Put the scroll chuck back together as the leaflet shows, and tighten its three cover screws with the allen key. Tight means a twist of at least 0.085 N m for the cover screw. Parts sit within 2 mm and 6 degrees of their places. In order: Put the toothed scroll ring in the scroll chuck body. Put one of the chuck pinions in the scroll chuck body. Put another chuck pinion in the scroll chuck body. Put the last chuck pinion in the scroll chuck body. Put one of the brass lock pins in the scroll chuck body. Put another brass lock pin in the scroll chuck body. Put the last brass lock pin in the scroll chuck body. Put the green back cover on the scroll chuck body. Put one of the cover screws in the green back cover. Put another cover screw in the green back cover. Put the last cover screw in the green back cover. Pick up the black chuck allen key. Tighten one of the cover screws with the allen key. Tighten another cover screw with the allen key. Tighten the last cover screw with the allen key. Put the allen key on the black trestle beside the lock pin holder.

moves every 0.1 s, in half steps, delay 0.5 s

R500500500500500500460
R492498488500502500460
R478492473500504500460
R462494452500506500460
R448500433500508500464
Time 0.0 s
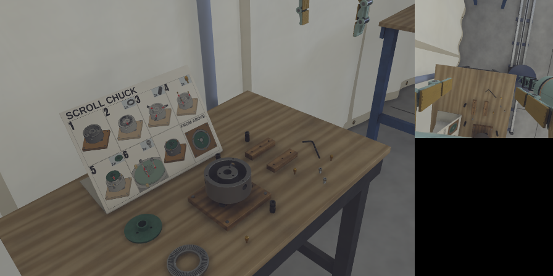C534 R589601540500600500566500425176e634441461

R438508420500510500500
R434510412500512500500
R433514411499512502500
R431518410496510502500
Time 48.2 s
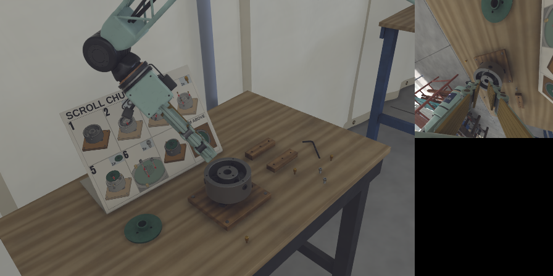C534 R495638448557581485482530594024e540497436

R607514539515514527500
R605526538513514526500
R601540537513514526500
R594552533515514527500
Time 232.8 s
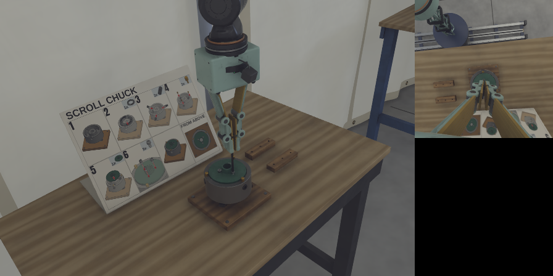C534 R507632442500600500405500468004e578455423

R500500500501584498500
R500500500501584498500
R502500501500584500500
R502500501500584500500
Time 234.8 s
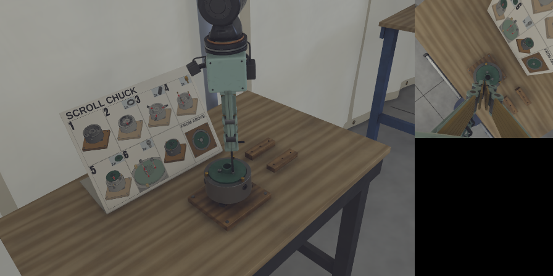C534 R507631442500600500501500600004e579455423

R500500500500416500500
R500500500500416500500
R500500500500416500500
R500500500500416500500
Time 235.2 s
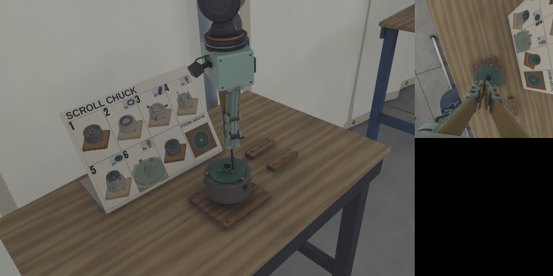C534 R507630442500600500458500591004e579454423

R500500500500416500500
R500500500500416500500
R500500500500414500500
R500500500500414500500
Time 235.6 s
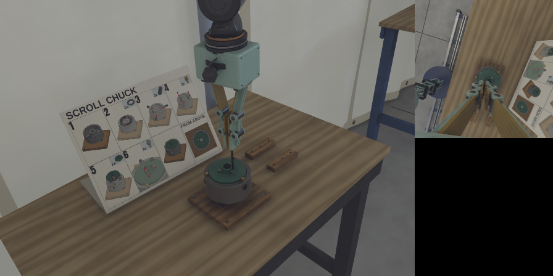C534 R507630442500600500413500550004e579454423

R500500500500416500500
R500500500500416500500
R500500500500416500500
R500500500500414500500
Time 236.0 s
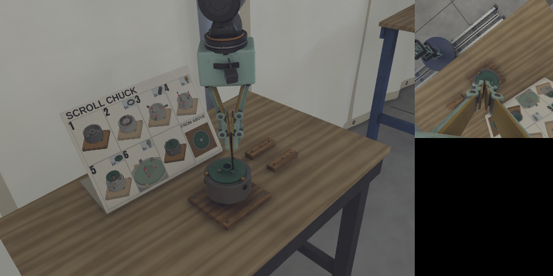C534 R507630442500600500400500491004e579454423

R500500500500414500500
R500500500500416500500
R500498500500416500500
R500500500500416500500
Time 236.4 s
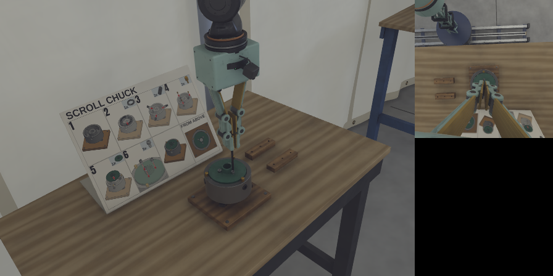C534 R507630442500600500424500435004e579454423

R500500500500416500500
R500500500500414500500
R500500500500414500500
R500500500500416500500
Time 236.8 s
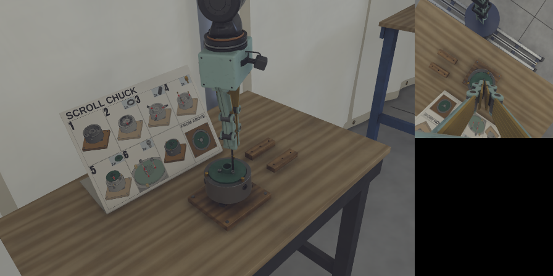C534 R507630442500600500476500403004e579454423

R500500500500416500500
R500500500500416500500
R500500500500414500500
R500500500500414500500
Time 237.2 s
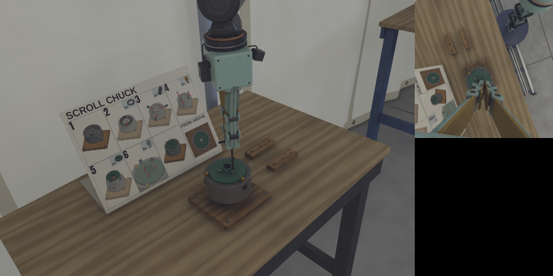C534 R507630442500600500536500407004e579454423

R500500500500416500500
R500500500500416500500
R500500500500416500500
R500500500500414500500
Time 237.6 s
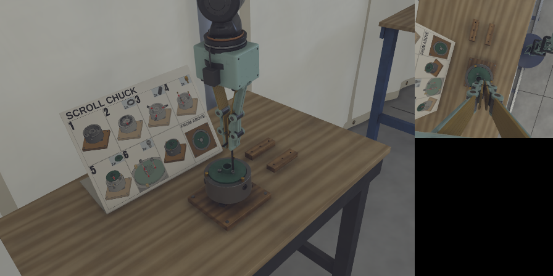C534 R507630442500600500583500445004e579454423

R500500500499418502500
R500502500499436502500
R500506500500460500500
R500510500500480500500
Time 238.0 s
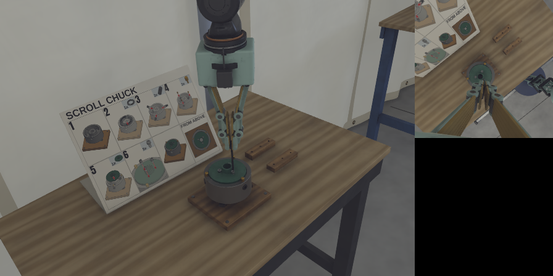C534 R507630442500600500599500511004e579454423

R500510500500496500500
R500506500500530500500
R500502500500562500500
R500500500500580500500
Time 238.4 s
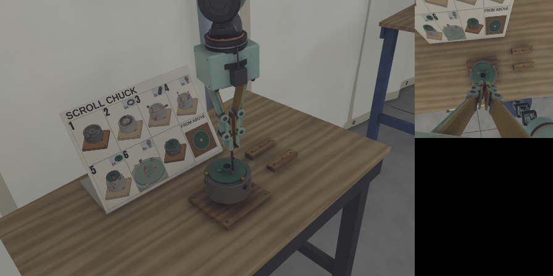C534 R507631442500600500588500548004e579454423

R500500500500584500500
R500500500500582500500
R500500500500582500500
R502500501498582499500
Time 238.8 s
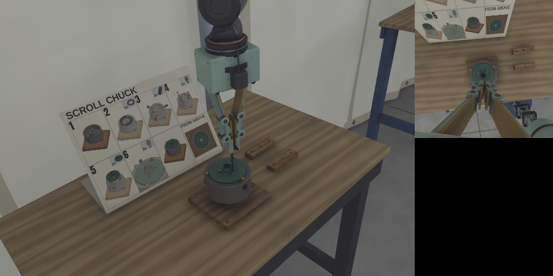C534 R507632442500600500595500531004e578455423

R502500501500582500500
R500500500501582498500
R500500500501584498500
R500500500501584498500
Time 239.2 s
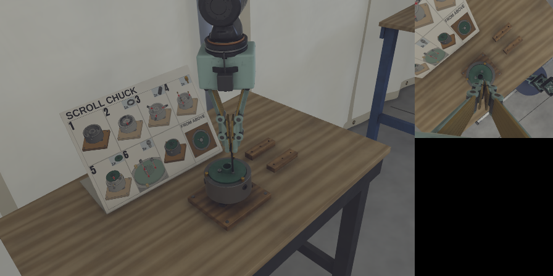C534 R507632442500600500596500472004e578455423

R502500501500584500500
R500500500500584500500
R500500500500584500500
R500500500501582498500
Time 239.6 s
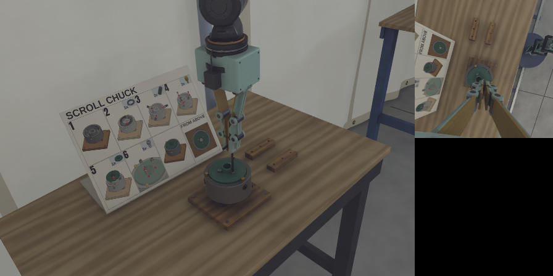C534 R507632442500600500563500422004e578455423

R500500500500582500500
R500500500500584500500
R502500501500584500500
R500500500500584500500
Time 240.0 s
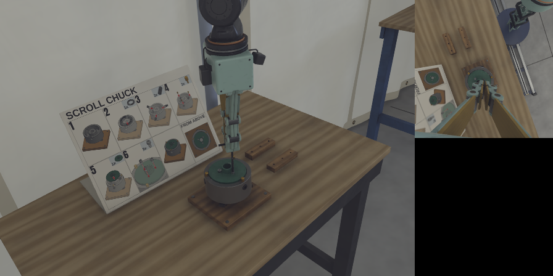C534 R507632442500600500507500400004e578455423

R500500500500582500500
R500500500500582500500
R500500500501584498500
R500500500500584500500
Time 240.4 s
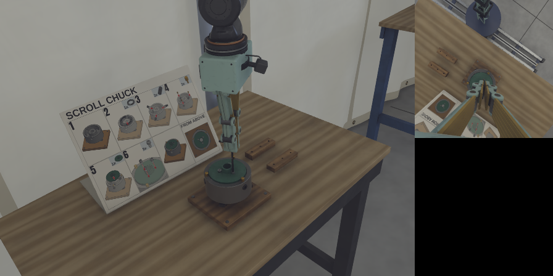C534 R507632442500600500443500418004e578455423

R500500500500584500500
R502500501500584500500
R502500501500584500500
R502500501500582500500
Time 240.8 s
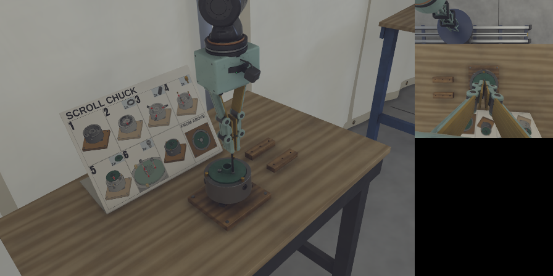C534 R507632442500600500409500458004e578455423

R500500500501582498500
R500500500501584498500
R500500500501584498500
R502500501500584500500
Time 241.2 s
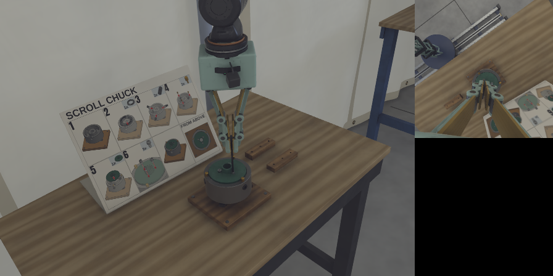C534 R507632442500600500402500518004e578455423

R502500501500584500500
R500500500500584500500
R500500500501582498500
R500500500501580498500
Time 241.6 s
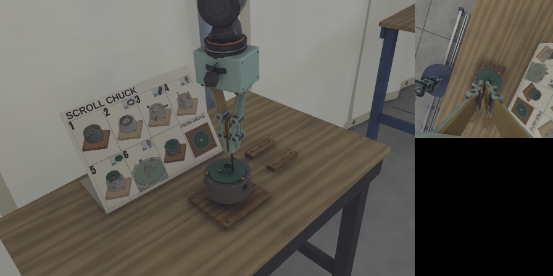C534 R507632442500600500429500570004e578455423

R500500500500556500500
R502500501500524500500
hold
hold
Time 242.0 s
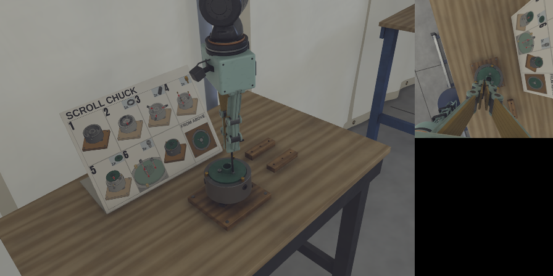C534 R507632442500600500482500598004e578455423

R500496500500492500500
R500490500500484500500
R500488500501472498500
R500490500501462498500
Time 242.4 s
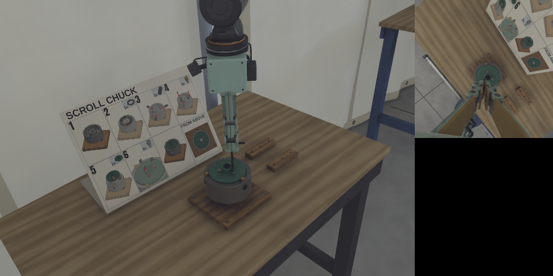C534 R507632442500600500507500600004e578455423

R500496500500444500500
R500498500500426500500
R500500500500418500500
R500500500500416500500
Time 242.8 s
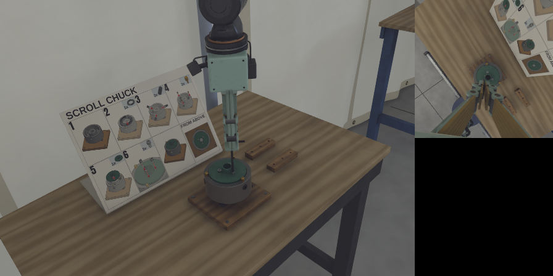C534 R507631442500600500496500600004e579454423

R500500500498416499500
R500500500498416499500
R500500500500416500500
R500500500500416500500
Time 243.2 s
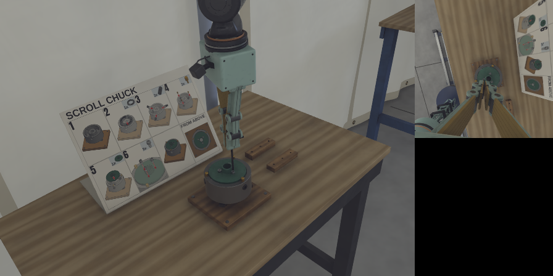C534 R507630442500600500449500586004e579454422

R500500500500416500500
R500500500500416500500
R500500500500416500500
R500500500500416500500
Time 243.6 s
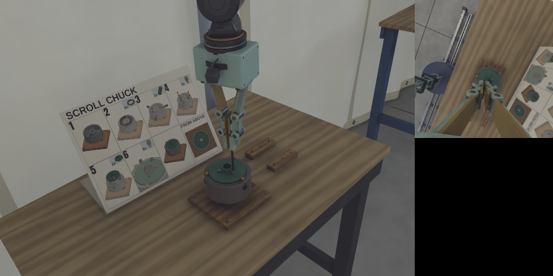C534 R507630442500600500409500541004e579454423

R500500500500416500500
R500500500500416500500
R500500500500414500500
R500500500500414500500
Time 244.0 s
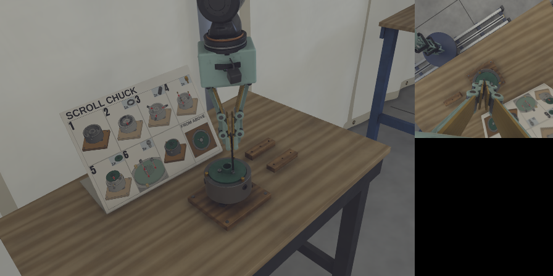C534 R507630442500600500403500474004e579454423

R500500500500416500500
R500500500500416500500
R500500500500416500500
R500500500500416500500
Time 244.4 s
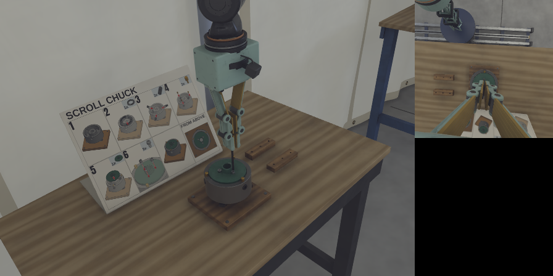C534 R507630442500600500430500428004e579454423

R500498500500414500500
R500500500500414500500
R500500500500416500500
R500500500500416500500
